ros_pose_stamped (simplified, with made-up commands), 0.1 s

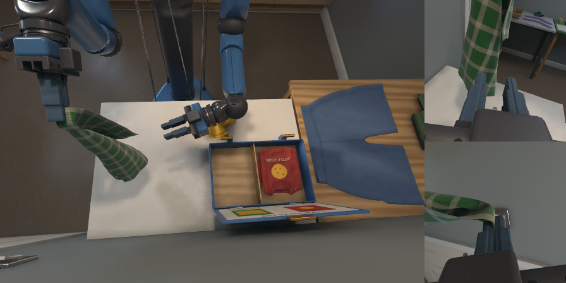R 564 -183 565, 88 0 -47, 47 0 88, 2. L 507 -15 317, 25 -95 -20, -97 -25 -1, 24. Base. Camera 751 64 947, -31 9 -95, 6 100 7
right_pose: {position: {x: 0.5641, y: -0.1828, z: 0.5651}, orientation: {x: 0.606, y: 0.607, z: 0.364, w: 0.362}}
right_gripper: {position: 0.0019}
left_pose: {position: {x: 0.5072, y: -0.0149, z: 0.3169}, orientation: {x: 0.611, y: -0.477, z: 0.502, w: 0.383}}
left_gripper: {position: 0.0239}
base: {forward: 0.0000, left: 0.0000, turn_left: 0.000}

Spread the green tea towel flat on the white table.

right_pose: {position: {x: 0.5641, y: -0.1828, z: 0.5652}, orientation: {x: 0.605, y: 0.608, z: 0.364, w: 0.363}}
right_gripper: {position: 0.0000}
left_pose: {position: {x: 0.5144, y: -0.0282, z: 0.3429}, orientation: {x: 0.597, y: -0.519, z: 0.467, w: 0.396}}
base: {forward: -0.0001, left: -0.0002, turn_left: 0.000}
